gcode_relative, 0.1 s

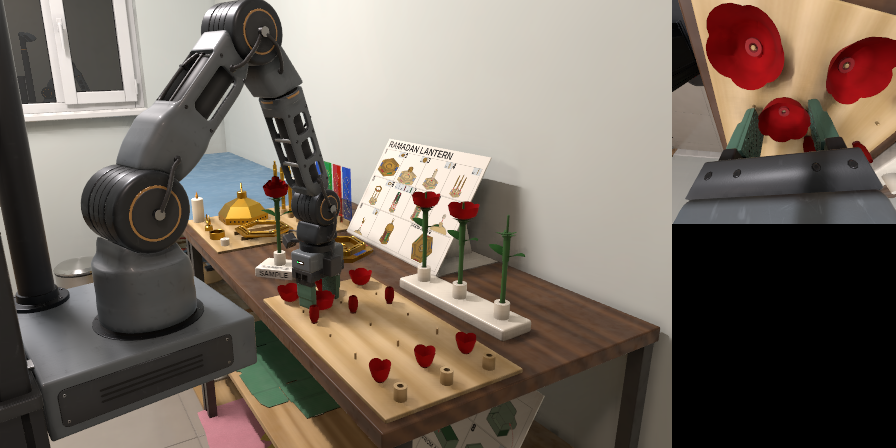R 412 58 34, 1 0 -100, 98 19 1, 56. Base. Camera -167 -760 476, 58 76 -28, 79 -61 -2

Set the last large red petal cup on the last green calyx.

G91 G1 X0.2 Y-1.4 Z7.0 A0.0 B0.0 C0.0 S52.4
